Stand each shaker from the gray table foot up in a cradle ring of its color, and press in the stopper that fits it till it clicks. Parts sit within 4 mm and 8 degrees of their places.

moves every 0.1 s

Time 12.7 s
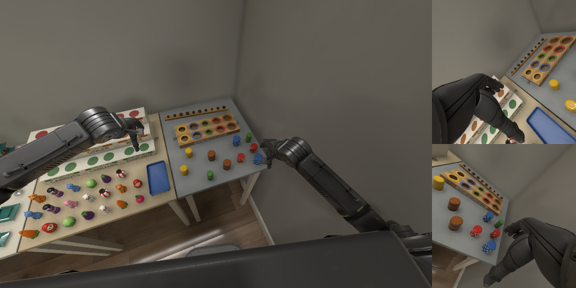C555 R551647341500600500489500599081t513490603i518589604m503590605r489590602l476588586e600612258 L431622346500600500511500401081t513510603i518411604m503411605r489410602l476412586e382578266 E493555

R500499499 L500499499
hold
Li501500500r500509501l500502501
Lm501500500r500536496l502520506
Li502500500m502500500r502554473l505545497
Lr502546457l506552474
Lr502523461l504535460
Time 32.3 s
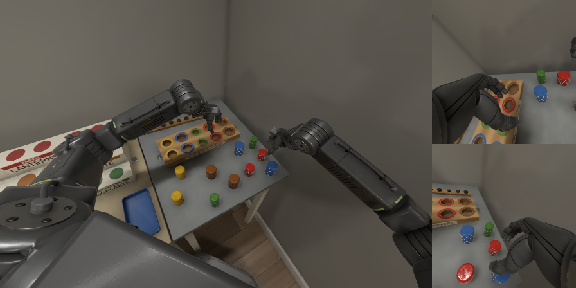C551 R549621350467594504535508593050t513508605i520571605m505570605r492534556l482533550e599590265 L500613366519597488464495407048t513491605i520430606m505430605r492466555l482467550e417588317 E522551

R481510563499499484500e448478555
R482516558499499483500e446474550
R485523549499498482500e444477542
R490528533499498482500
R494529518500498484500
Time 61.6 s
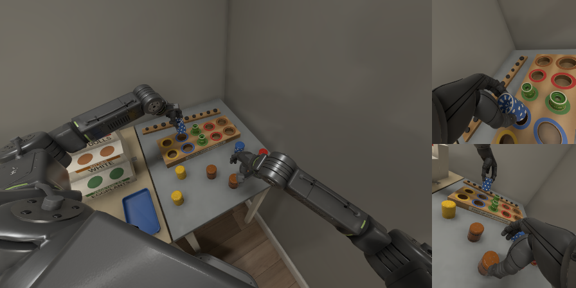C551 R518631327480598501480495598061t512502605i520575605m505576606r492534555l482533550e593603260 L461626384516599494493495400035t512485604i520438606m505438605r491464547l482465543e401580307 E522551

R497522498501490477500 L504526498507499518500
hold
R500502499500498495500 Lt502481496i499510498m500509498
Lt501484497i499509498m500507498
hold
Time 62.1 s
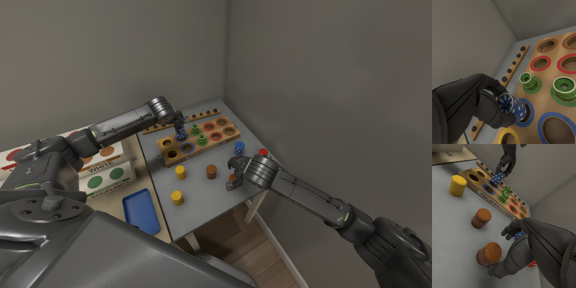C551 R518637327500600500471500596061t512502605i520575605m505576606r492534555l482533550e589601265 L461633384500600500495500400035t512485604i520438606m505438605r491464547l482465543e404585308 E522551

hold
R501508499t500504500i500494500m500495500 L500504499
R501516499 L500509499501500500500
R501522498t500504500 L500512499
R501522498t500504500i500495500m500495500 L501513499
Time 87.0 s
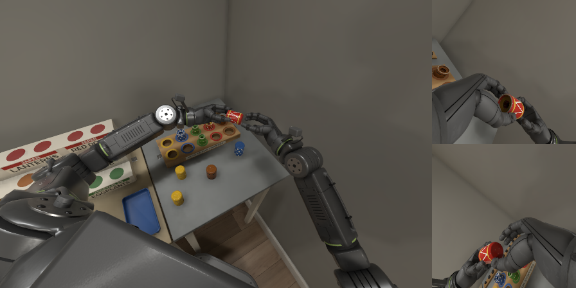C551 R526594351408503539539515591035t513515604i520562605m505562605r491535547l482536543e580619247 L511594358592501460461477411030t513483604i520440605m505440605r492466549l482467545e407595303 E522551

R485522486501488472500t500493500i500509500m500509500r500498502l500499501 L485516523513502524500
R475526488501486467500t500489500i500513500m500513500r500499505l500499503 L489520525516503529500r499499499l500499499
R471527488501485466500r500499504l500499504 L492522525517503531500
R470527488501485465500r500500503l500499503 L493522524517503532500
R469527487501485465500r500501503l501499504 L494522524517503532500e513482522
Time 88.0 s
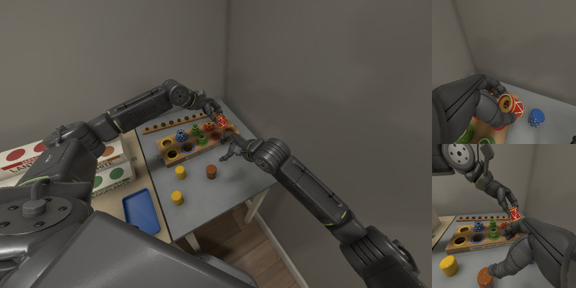C551 R505619340440580507501492600060t513503604i520575605m505576605r492535555l482533549e583607263 L503615379551582473467490406030t513483604i520440605m505440605r491465547l482465543e416582319 E522551

R471529489501485465500r500499501 L499530517518503532500
R476530491501485465500 L501536511517503532500
R483531494501485465500 L502540505516503530500
R490531496501486466500 L503540500515503526500
R495526497501488473500 L503531498512502520500
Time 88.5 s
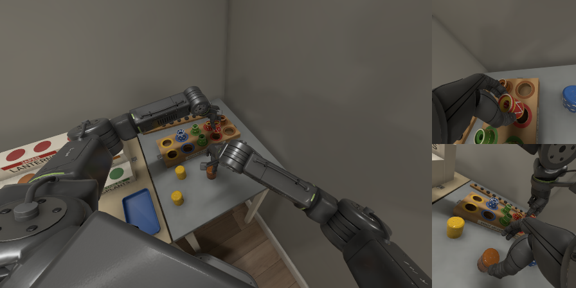C551 R497633337485599500477497597060t513503604i520575605m505576605r492534556l482533550e573600275 L501631385510599494466498406030t513483604i520440605m505440605r491465547l482465543e426584323 E522551

R498516498501493483500 L503518497
L502507497
hold
hold
hold
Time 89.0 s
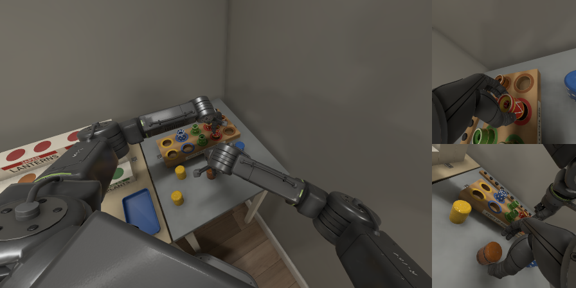C551 R496637337500600500471500596060t513503604i520575605m505576605r492534556l482533550e570598278 L501635385500600500465500406030t513483604i520440605m505440605r491465547l482465543e428586323 E522551

R500507499t500504500i500496500m500497500 L501504499501500501500
R500514499t500506500i500494500m500495500 L501508499502500502500
R500520499i500494500 L501512499
R500521499t500505500i500494500m500495500 L500513499501500502500
R501517499t500505500i500494500m500495500 L500513499
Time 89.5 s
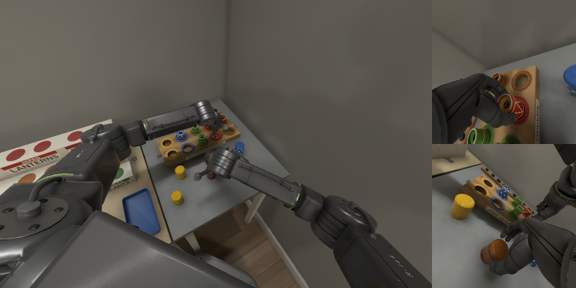C551 R496643337500600500471500596047t513509604i520568605m505570606r492534556l482533550e569600276 L501640385498600502465501406030t513483604i520440605m505440605r491465547l482465543e429587323 E522551

R501512499t500505500i500495500m500495500 L500512499
R501506499t500504500i500495500m500495500 L501511499
Rt500504500i500495500m500495500 L501509498
Rt500504500i500498500m500494500 L500506498
Rt500499500i500501500m501494500 L500503499
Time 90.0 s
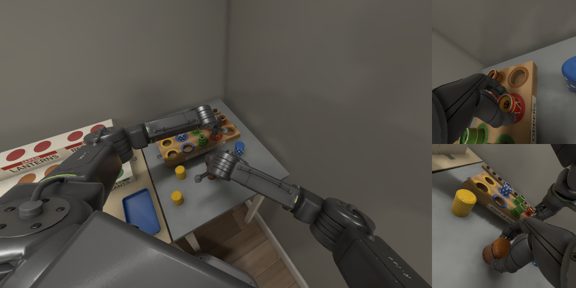C551 R496646337500600500471500596038t513513605i520563605m505563606r492534556l482533550e568602275 L501644385498600501465501406030t513483604i520440605m505440605r491465547l482465543e430589322 E522551

Rt500503500i499498500m500498499 L500501499
Rt501512498i499494499m500495498r500500498l500500499
Rt501518497i499492499m500494498l501500498
Rt501514498i500494499m500495498r500500497
Rt501515498i499493499m500494498l501500498
Rm500493498r500500498l500500498
Rt501515497r500500498l500500498
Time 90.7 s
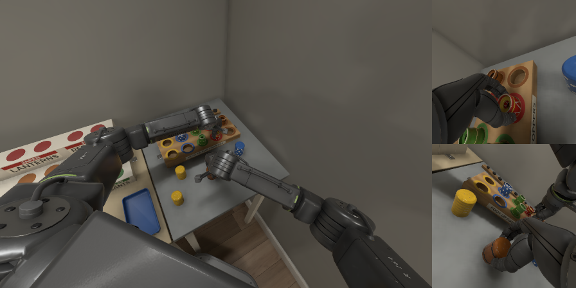C551 R496646337500600500471500596036t513514605i520563605m505563605r492534552l482533547e568602275 L501644385498600502465501406030t513483604i520440605m505440605r491465547l482465543e431589322 E522551

Ri499492499r500500498l500500498
R500492499t501516497r500500498 Lt500489498i500506499m500506498
R500477499500500501500m500492498r500500498l500501498e505491506 L501499499t501500500i500501500m500501500
R501462499500503508500i499491498r500500498e511490505 L501498499t500501500i500499500m500499500
R503453499500507517500t501517497r500501498l500501498 Lt500501500i500498500m500498500
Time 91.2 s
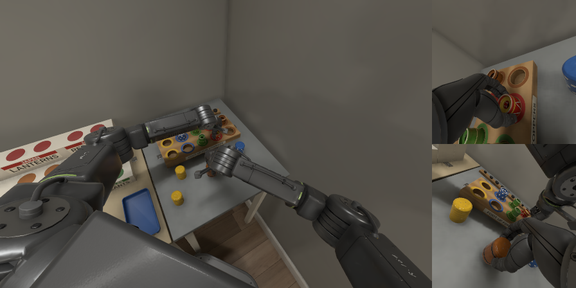C551 R496638337496600500472499596035t513515604i520562605m505563605r492533549l482534544e570600277 L501644385498600501465501406034t513485605i520439606m505439605r491465547l482465543e431589322 E522551

R507452499499511526500t501518496i499490498m500491497 L500490498500500499500t500501500i500497500m500497500e497493502
R512454501499513531500t501520495i499490498m500490497r500501499l500501499 L500476498499500496500t500502500i500497500m500497500
R517459503499514533500r500501499 L499464499495499490500t500507500i500492500m500492500r500500502l500500502
R523464506499514533500 L498458500490498481500t500511500i500488500m500488500r500501503l500501503
R529469509499514533500 L497458498486498474500i500490500r500503504l501502503
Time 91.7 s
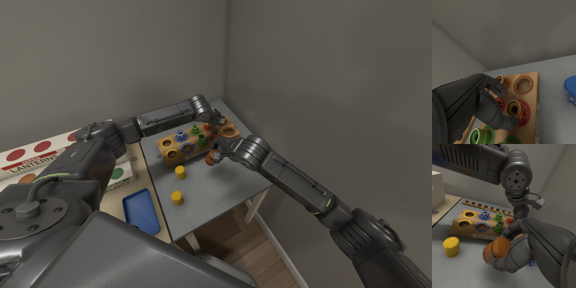C551 R501621339454589503493493599035t513515604i520562605m505562605r492535548l482535543e579603270 L501633385511599495467499406052t513493605i520428606m505429606r492465549l482466545e427586323 E522551

R532472510499514533500 L496459493483497470500r500501505l500501504
R533473510499514533500r499501499 L497461487483497468500
R533473510499514533500 L498463482483497468500l500500503
R533473509499514534500 L499465478483497468500r500500502
R532474509499514534500 L499466477482497468500
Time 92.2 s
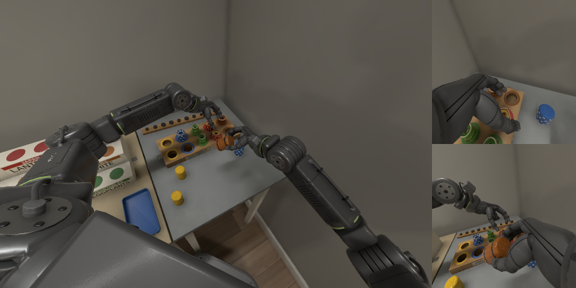C551 R513608344420559515515496599035t513515604i520562605m505562605r491536547l482535543e586609258 L502618379552581474468490406059t513497605i520425606m505425605r492466554l482467549e415583318 E522551

R532475510499515534500e504514477 L499467476482497467500l500500501
R531475510499515533500 L499467476482497467500r500500501e478502482
R530474510499515533500 L500468475482497467500
R528474509499514533500 L500468475482497468500
R518478510499513530500 L501469475482497468500
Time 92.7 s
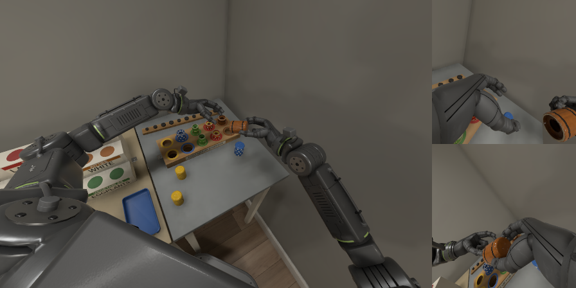C551 R525597349407517532534510593035t513515604i520562605m505562605r491536547l482535543e586614249 L502603369582541461466481408059t513497605i520425606m505425605r492466555l482467550e406584311 E522551

R500485512500510524500 L501469474482497468500
R490492511500507516500 L506474476484497470500
R488497507 L513482478487497476500
L517490483491498483500
L514495489
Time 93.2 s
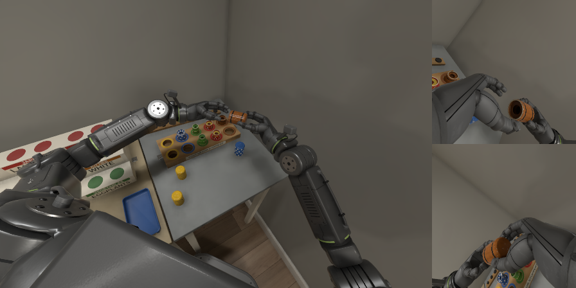C551 R523593353408500539539517591035t513515604i520562605m505562605r491536547l482535543e577619249 L506593360592502460462477411059t513497605i520425606m505425605r492466555l482467550e404591304 E522551

R501499498
hold
hold
hold
L508501494499500498500t500498500i500502500m500503500
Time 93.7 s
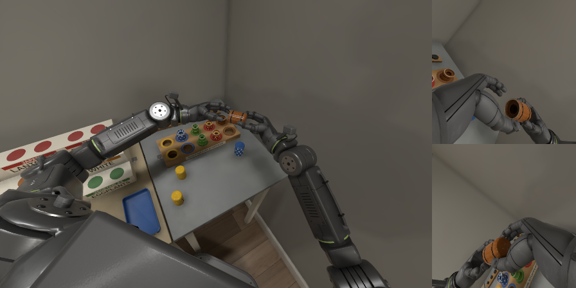C551 R522593353408500539539517591035t513515604i520562605m505562605r491536547l482535543e576619249 L507593360592500460461476411059t513497605i520425606m505425605r492466555l482467550e405592303 E522551

L515503491498500496500t500495500i500504500m500505500
L519503489
L518501490t500496500i500504500m500505500
L513499493500500499500t500496500i500504500m500505500
L508499495t500496500i500504500m500505500
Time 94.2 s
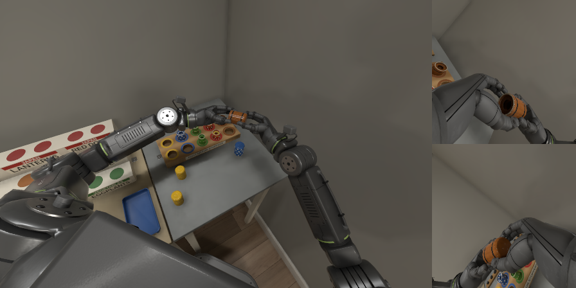C551 R522593353408500539539517591035t513515604i520562605m505562605r491536547l482535543e576619249 L513594357592496460460476411047t513491605i520431606m505433606r492466555l482467550e407595304 E522551

Lt500496500i500505500m500505500
Lt500496500i500505500m500505500
Lt500496500i500505500m500505500
Lt500496500i500506500m500501500
Lt500501500i500503500
Lt500493499i499504499m500505498r500500499
Lt501484497i499507498m500509497r500500497l501500498
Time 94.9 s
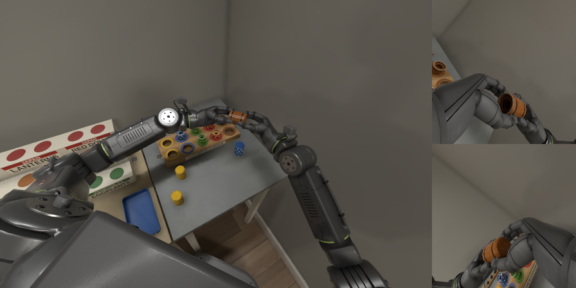C551 R522593353408500539539517591035t513515604i520562605m505562605r491536547l482535543e576619249 L514594356592496460460476411037t513487605i520437606m505437605r492466555l482467550e408595304 E522551

Lt501481496i499508498m500510497
Li499508498
Lt501481496i499510498m500511497r500500498l501500498
Rt501510498i500495499m500495499 Lr500500498
R502499498t499500500i500499500m500499500 L500499499t502481496r500500498l501500498
R508500494t500499500i500501500m500501500 L492499503t502480496i499511498r500500498l500500498
R518501488501499498500t500499500i500502500m500502500 L478501510501500502500r500500498
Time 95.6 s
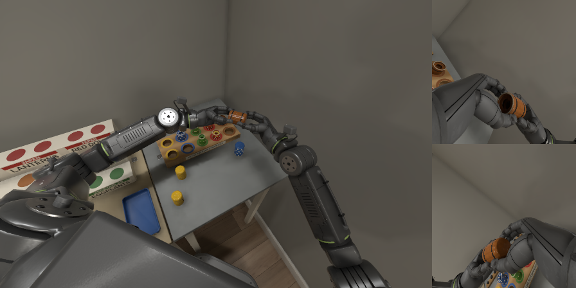C551 R523593353408500539539517591038t512513604i520563605m505563605r491536547l482535543e577619249 L514594356592495460460476411035t513486604i520438605m505438605r492466551l483467546e408595304 E522551

R516506479502496492500t500499500i500503500m500502500 L471505520505501507500t502479495r500500498l500500498
R499512471503491484500t500497500i500504500m500504500r500499501l500499501 L474511529510502516500t502478495r500499498e498483513
R477518467505486476500t500492500i500509500m500509500r501498503l500500502 L485516535515504524500t501485497i499507499m500507498l500499498
R461522467505483472500r500499505l500499503 L496520537517504529500t501484497i499508499m500508498
R452524468506482470500l501498505 L505521535518504531500t502482496i499509498m500509497r500499499
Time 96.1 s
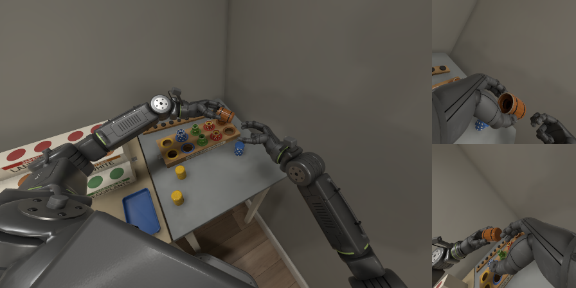C551 R520599342406520528530505595052t512507604i520571605m505571605r492534550l481535545e586617245 L505600368588521458462480410035t513486604i520438605m505438605r492466548l482466543e408590309 E522551

R448524468506482469500r500500502 L511521532519504532500t502479495i499510498m500510497l500499500
R445524467506482468500m500501500r500500502l500500502 L515520530519504532500t502478495i499511498m500511497
R444523467506482468500l500500501 L517520529519504532500r499499499l500499500
R444524467506481468500r500500502l500500502 L518520529519504532500
R444524468506481469500 L518520529519504532500
